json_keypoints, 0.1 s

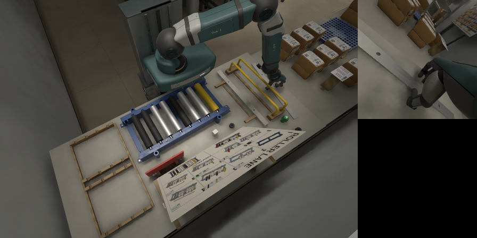R 299 551 5, 14 -4 -99, 23 97 0, 23, tips 16 21 106, 17 73 108, 6 44 74. Base. Camera 587 -243 902, -40 19 -90, 49 87 -3
{"arm": {"points": [282.9, 555.6, 123.8, 294.1, 530.4, 5.0, 304.1, 572.0, 4.9], "thumb": [16.3, 20.8, 106.5], "index": [16.7, 73.4, 107.8], "middle": [6.1, 43.6, 74.4]}, "base": [0.0, 0.0, 0.000]}

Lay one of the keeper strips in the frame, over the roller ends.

{"arm": {"points": [283.0, 555.1, 111.4, 293.8, 530.1, -7.4, 303.9, 571.5, -7.5], "thumb": [16.2, 20.5, 106.3], "index": [16.7, 73.1, 107.1], "middle": [6.1, 43.6, 73.9]}, "base": [-0.1, 0.0, 0.000]}
